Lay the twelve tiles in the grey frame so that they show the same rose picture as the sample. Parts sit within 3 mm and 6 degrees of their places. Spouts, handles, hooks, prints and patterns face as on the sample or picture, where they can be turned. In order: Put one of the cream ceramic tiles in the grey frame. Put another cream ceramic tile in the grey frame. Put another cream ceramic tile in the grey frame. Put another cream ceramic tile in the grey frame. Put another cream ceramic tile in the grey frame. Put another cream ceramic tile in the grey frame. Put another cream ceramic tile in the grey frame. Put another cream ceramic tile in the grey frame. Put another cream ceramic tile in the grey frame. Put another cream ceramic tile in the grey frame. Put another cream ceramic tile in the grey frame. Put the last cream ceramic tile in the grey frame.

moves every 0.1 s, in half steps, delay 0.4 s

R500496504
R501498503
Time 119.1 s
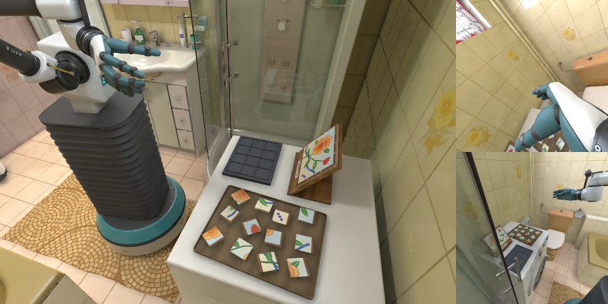C542 R456553379597524494492505400096t515488623i521606624m504606625r487607622l472604602e336529401

hold
Re502498489
Re503492488
R500498504e504484486
Re507484485
Re507480485
Re508476484
Re510472483
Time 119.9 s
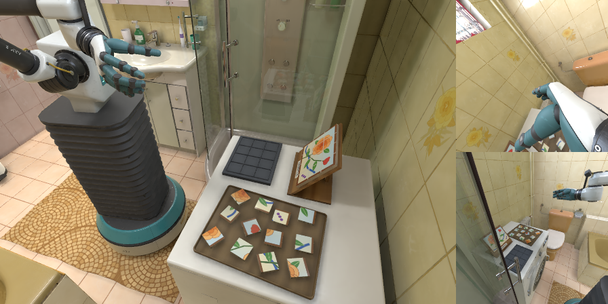C542 R456553379597524494492505400096t515488623i521606624m504606625r487607622l472604602e336527400

Re512468484
Re515466483
Re515464483
Re517464484
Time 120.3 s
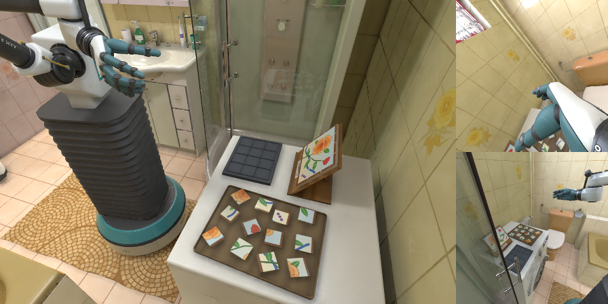C542 R456554379597524494492505400096t515488623i521606624m504606625r487607622l472604602e338521399

Re518464485
Re518464485
Re520464487
Re522464488
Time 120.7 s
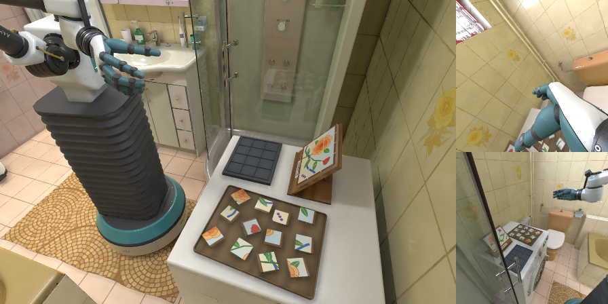C542 R456554379597524494492505400096t515488623i521606624m504606625r487607622l472604602e341513398

Re523464489
Re523464489
R500498504e525466490
Re527466491
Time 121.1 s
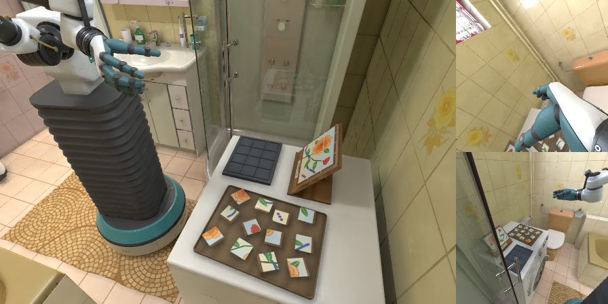C542 R456554379597524494493505400096t515488623i521606624m504606625r487607622l472604602e345505397

R501496503e529466492
Re530466493
Re532466494
Re532468494
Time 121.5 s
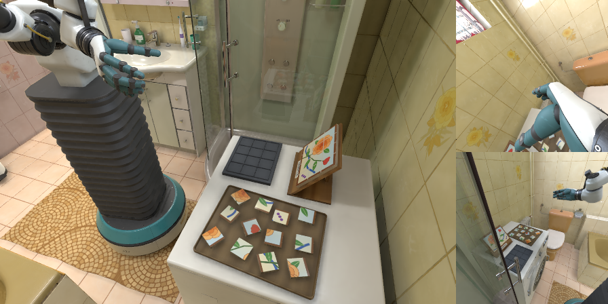C542 R456554379597524494492505400096t515488623i521606624m504606625r487607622l472604602e350497396

Re525476494
R500496504e518486494
Re509494494
hold
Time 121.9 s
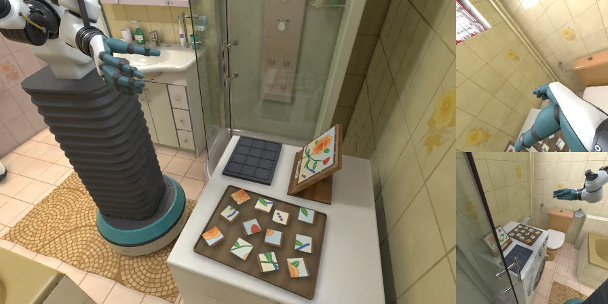C542 R456553379597524494492505400096t515488623i521606624m504606625r487607622l472604602e357489396

hold
hold
hold
hold
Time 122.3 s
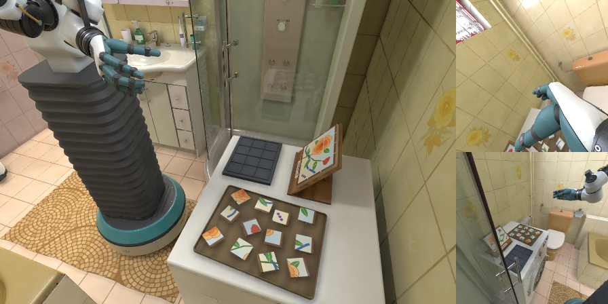C542 R456553379597524494492505400096t515488623i521606624m504606625r487607622l472604602e360486397

hold
Ri499500500m500493500r500499500
Ri497500500m500467494r500480501l501492504
Ri495500500m501444473r501448487l503463506
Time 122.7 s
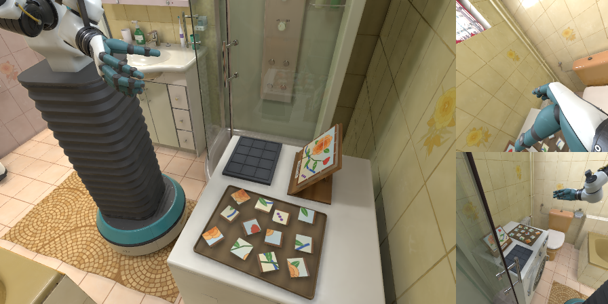C542 R456554379597524494492505400096t515488623i521606624m504606625r487607622l472604602e360486397

Ri495500500m502448456r502437457l507439486
Rm501471460r502456447l506445457
Rm501491478r502484459l505472452
Rm501498493r501498486l501496471
Rm501499494r500500498l500501491
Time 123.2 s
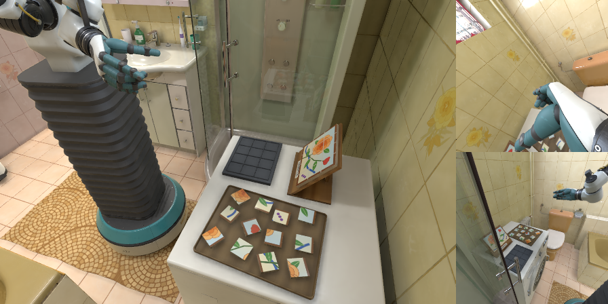C542 R456554379597524494492505400076t515488623i517605624m505552601r488556608l474567608e360486397

Rm500500495r500500498l500500498
Rr500500498l500500498
R501498503r500500498
R500504504504500500500r500500498
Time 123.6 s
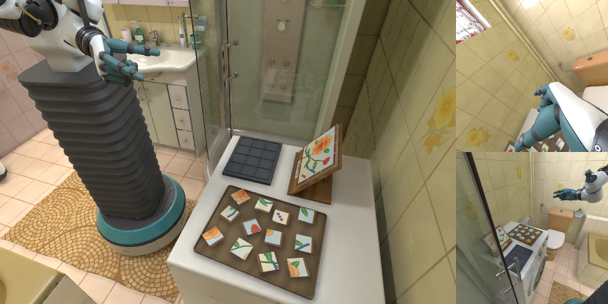C542 R456553379597524494492505400072t515488623i515605624m506543578r490539570l479539561e360486397

R499512506511500502500
R496524510518500502500r500501499
R494534513524500503500
R491546518533500504500
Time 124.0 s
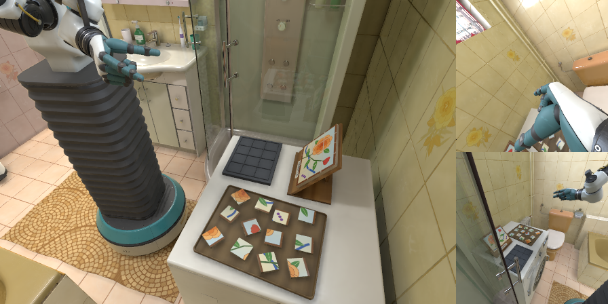C542 R456554379597524494492506400072t515488623i515605624m506544574r490539567l479539559e360486396

R491554525542500505500
R491562534550500503500
R490564543557500502500e482542465
R491566556566500500500
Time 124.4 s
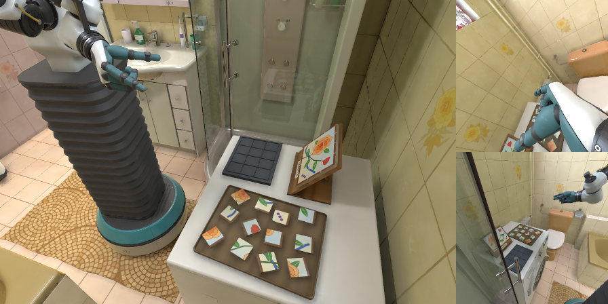C542 R455560381596527498492520402072t515488623i515605624m506544574r490540566l479539559e359489393

R493562569573500500500
R496558582579500497500
R501544594587500492500
R507528603593500489500
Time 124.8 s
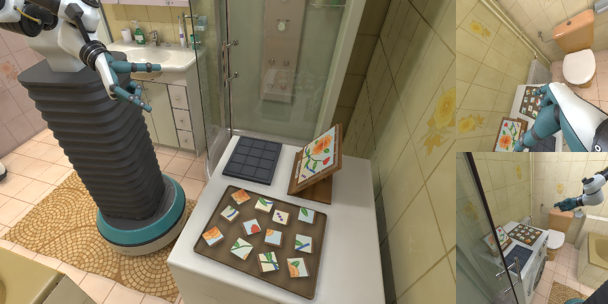C542 R452573388596528507491554416072t515488623i515605624m506544574r490540566l479539559e356496387

R511508608598500485500
R517484607603502481500
R521460600607504475500
R526436587612508470500
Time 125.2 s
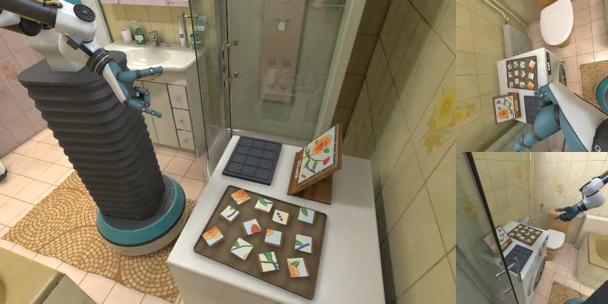C542 R451582404597517520493590458072t515488623i515605624m506544574r490540566l479539559e351507380

R527416566614510467500
R527398540618514465500
R525388509618518460500e477600495
R518388474618522460500e486596501
